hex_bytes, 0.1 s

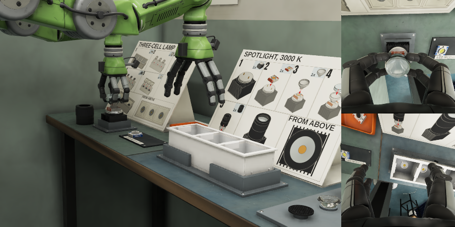R 61 185 1171, 1 100 5, 73 3 -68, 126, tips 18 -74 147, 18 74 147, -18 74 147, -18 -74 147. L -178 264 1482, 0 100 0, 51 0 -86, 31, tips 19 22 131, 18 -25 131, -18 -25 131, -18 24 131. Camera 346, 0 20 98, 100 -1 0

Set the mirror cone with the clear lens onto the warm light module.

8008008008008008000008008008008008008008008008008008008008008008008008008005FC8009118478006D882F8006E483280091D830
